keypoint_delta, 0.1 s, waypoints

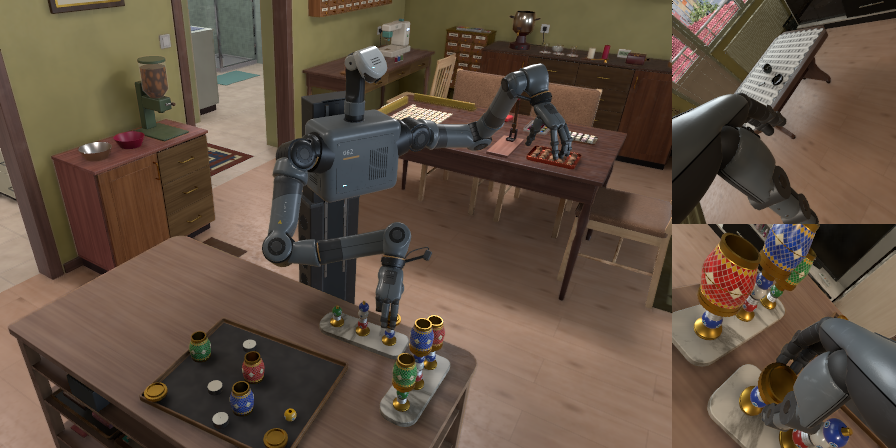R 168 917 1130, 0 100 0, -28 0 -96, 48, tips 17 15 124, 27 79 125, 6 79 125, -14 43 56. L 653 575 1534, 0 100 0, -49 0 87, 96, tips 17 13 122, 29 -106 123, 6 -107 125, -18 -107 121. Camera 1020, 1 49 87, 100 -2 0

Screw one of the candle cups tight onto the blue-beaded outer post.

R500500500498500505503500494t500499500i500501500m500501500r500500500 L500500499499500501500500501
